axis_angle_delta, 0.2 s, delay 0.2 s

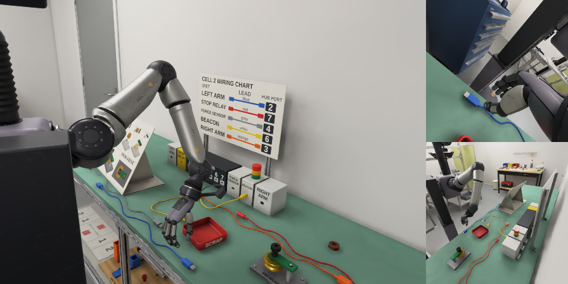R -14 -363 75, -18 -5 -98, -27 96 0, 27, tips 13 20 104, 18 59 105, 3 59 105, -10 60 103. Base. Camera -625 -121 585, 84 -44 -32, -46 -89 4

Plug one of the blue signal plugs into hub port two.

position: -1.5 -0.9 -4.4; rotation: 0.56 -0.68 0.47 0.1; gripper: 2.7; thumb: 0.0 0.0 0.0; index: 0.0 0.0 0.0; middle: 0.1 0.0 0.0
base: 0.0 0.0 0.0
